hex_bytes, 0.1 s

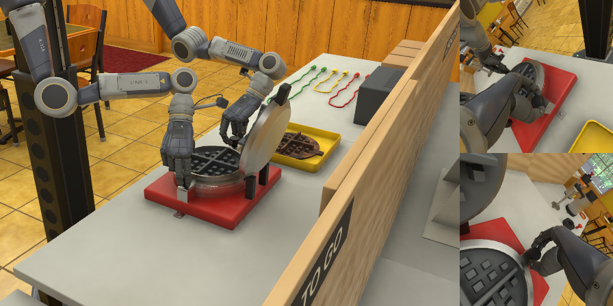R -96 586 966, 1 100 0, -4 0 -100, 24, tips 13 28 124, 24 67 125, 6 67 124, -10 43 56, -22 42 51. L 29 585 1190, 0 100 0, 83 0 55, 23, tips 16 -28 124, 24 -65 125, 7 -67 125, -10 -43 56, -22 -42 51. Base. Camera 1484, 1 47 88, 100 -3 0

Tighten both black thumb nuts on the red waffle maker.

7FE8058007F8806A20E277EF79581A80A83E80C80082680D8008008008008008007FD809802802806A18E5380087481A80F7CB80D7F47CC80D800800800800800800800800800
